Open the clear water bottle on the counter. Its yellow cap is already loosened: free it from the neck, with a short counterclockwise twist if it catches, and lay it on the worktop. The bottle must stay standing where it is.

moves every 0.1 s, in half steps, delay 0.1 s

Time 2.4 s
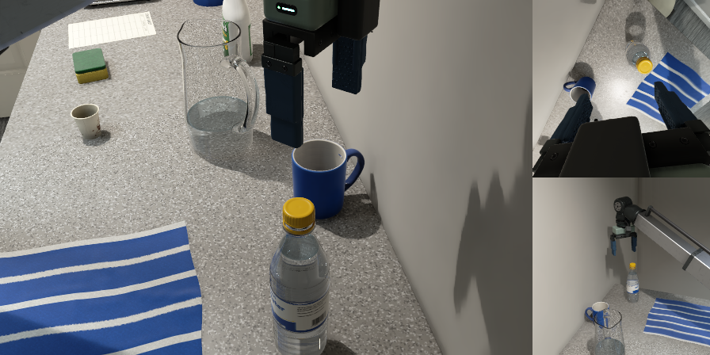C540 R512574355500600500442500419094e489527359

hold
R496500490500500497500
R490502476498500493500
R481510462498500493500
R478522454
R482536458500500503500
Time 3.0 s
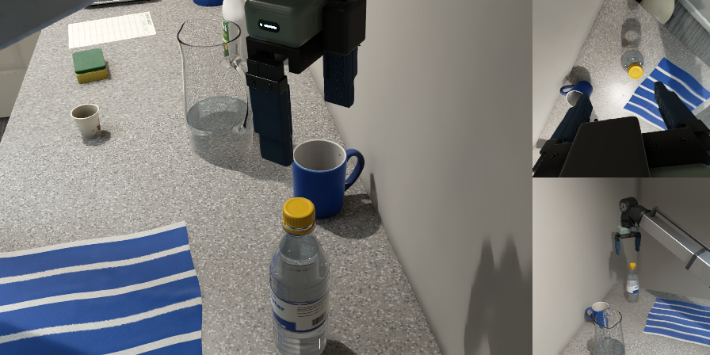C540 R509575349504600499442502419094e485528355

R487546470500500506500
R493548482
R496538493501500504500
R499522499
R500508500
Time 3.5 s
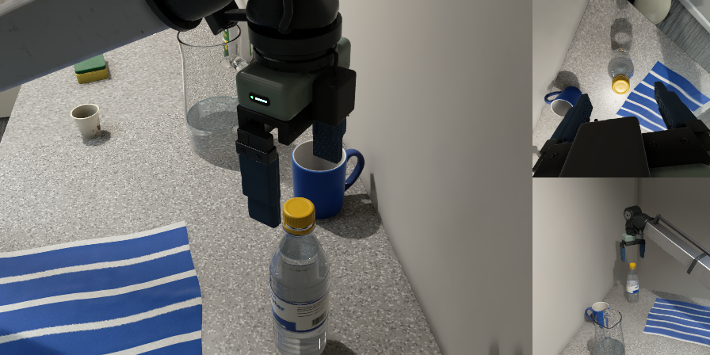C540 R506586343500600500442500419094e484538349

hold
hold
R500514500500500500460
R501528501500500500460
R501534501500500500460
R501530501500500500460
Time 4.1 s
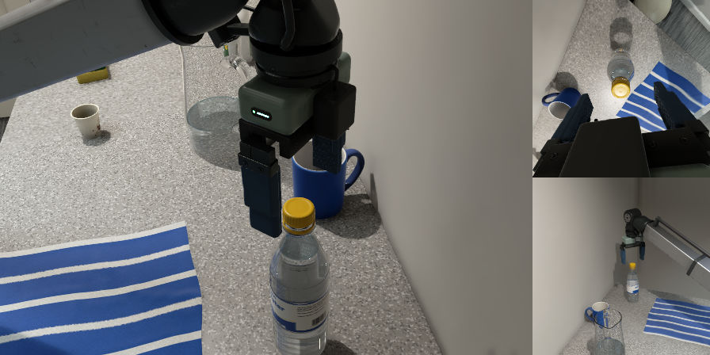C540 R506590343500600500442500419088e484541349

R500524500
R500516500
hold
R500502500
R500500500500500500475
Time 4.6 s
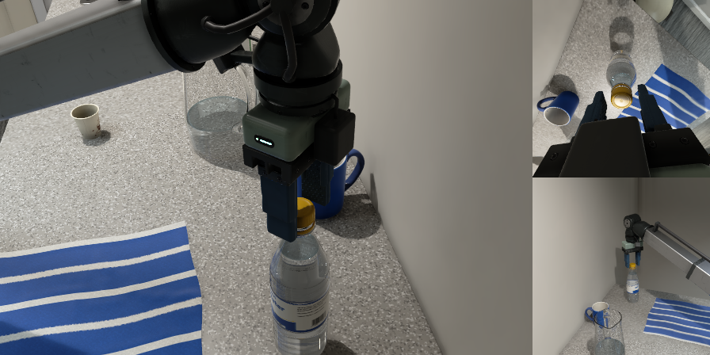C540 R507595343500600500442500419048e484546349

hold
R500502500
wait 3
R500500500500500500490
R500498500
R500496500
hold
R500494500
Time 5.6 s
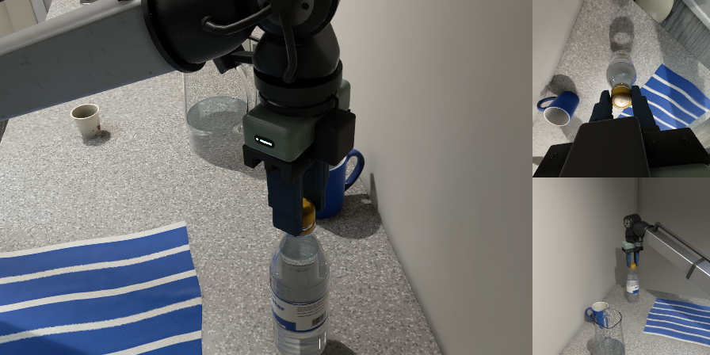C540 R507595343500600500442500419031e484546349

R500490500
R500488500
R500488500
R500484500
R500482500
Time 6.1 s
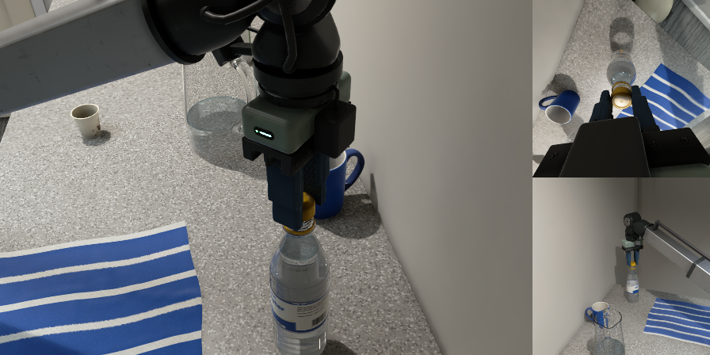C540 R507593343500600500442500419031e484544349

R500488500
hold
hold
R486502517
R472502537
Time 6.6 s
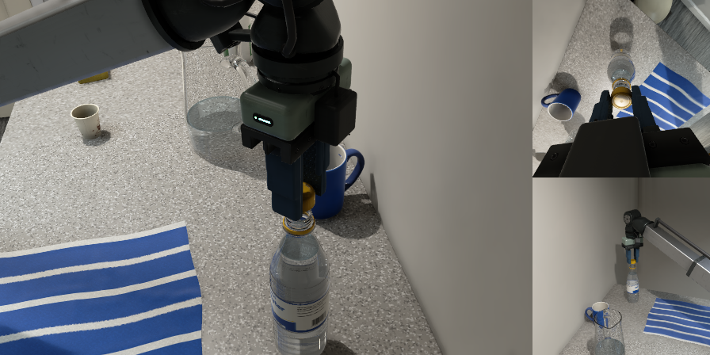C540 R507590343500600500442500419031e484542349

R461502554
R454508564
R450522571
R452540570
R461564554
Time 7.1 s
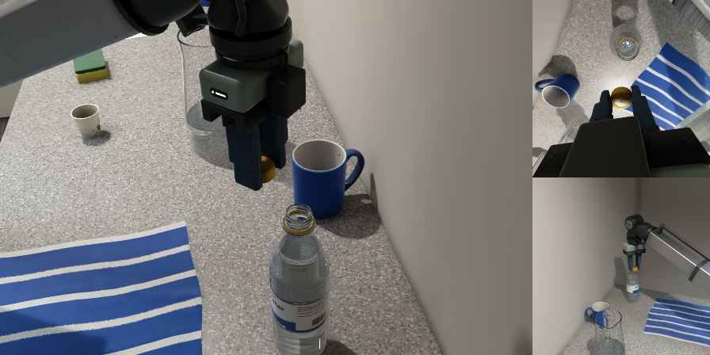C540 R496593358500600500442500419031e473545363

R472584540
R483594523
R490594513
R496598507
R497600506
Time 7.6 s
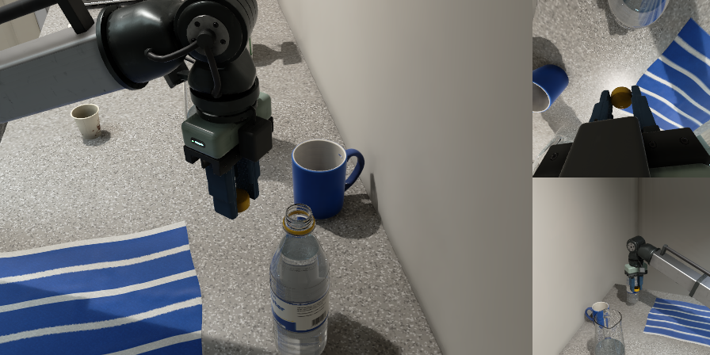C540 R489615368500600500442500419031e465565371

R497592503
R499586501
R500570500
R500558500
R500542500
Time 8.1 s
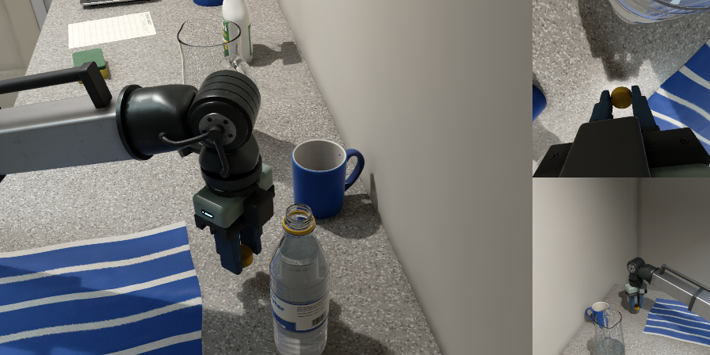C540 R488641368500600500442500419031e464589372

R500528500
R500516500
R500510500
hold
hold
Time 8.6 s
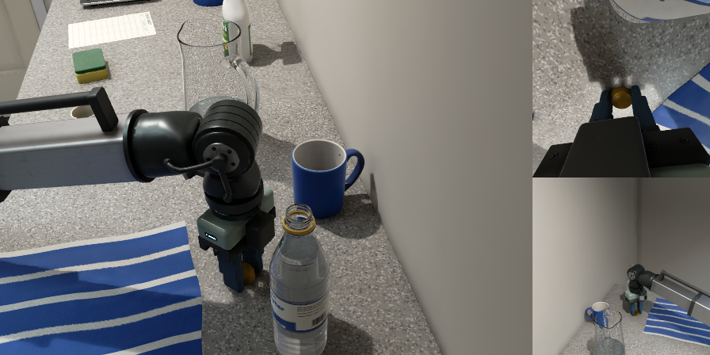C540 R488647368500600500442500419031e464593372

R500502500500500500515
R500502500500500500511
hold
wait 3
R500498500500500500540
R500492500500500500540
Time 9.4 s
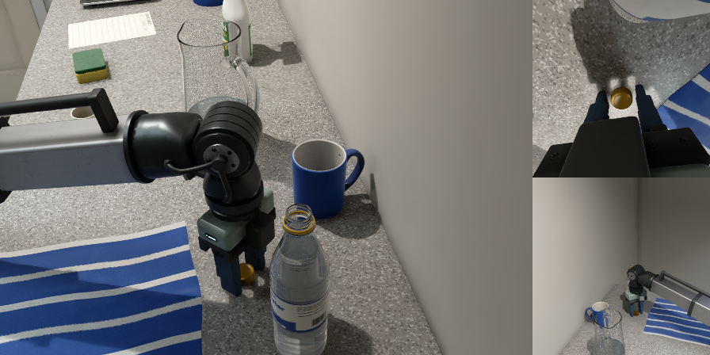C540 R488647368500600500442500419042e464594372

R500482500500500500540
R499464501500500500540
R499448501500500500540
R496432501500500500540
R493422502500500500535
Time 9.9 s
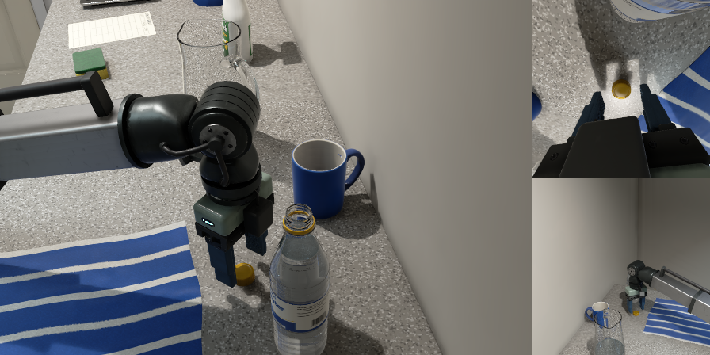C540 R488639369500600500442500419059e464587372

R487416502
R484416502
R482430502
R483452503
R490472502
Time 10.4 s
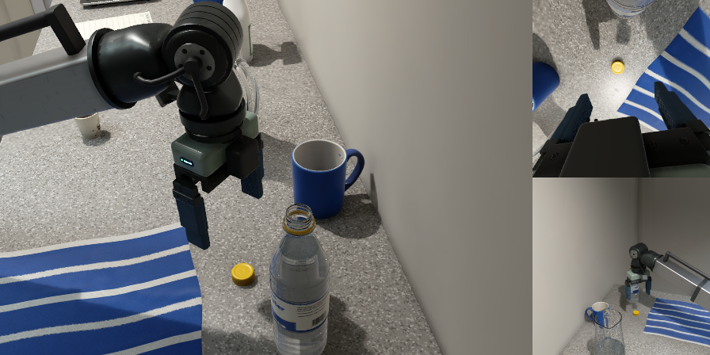C540 R485618369500600500442500419094e461568373

hold
hold
hold
hold
hold
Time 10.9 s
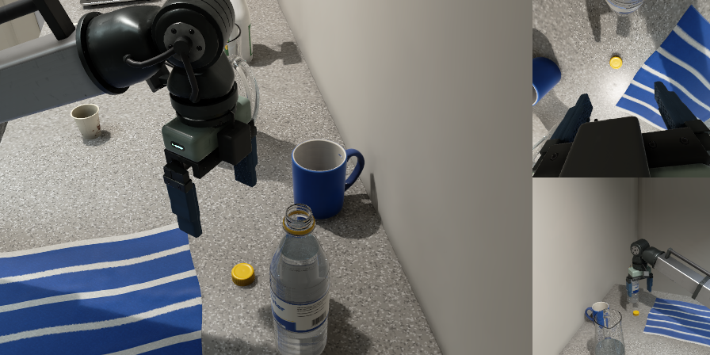C540 R483615369500600500442500419094e460565373

hold
hold
hold
hold
hold
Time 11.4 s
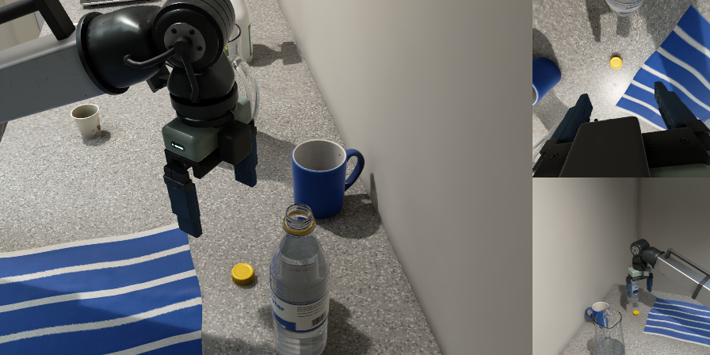C540 R483615369500600500442500419094e460565373

done
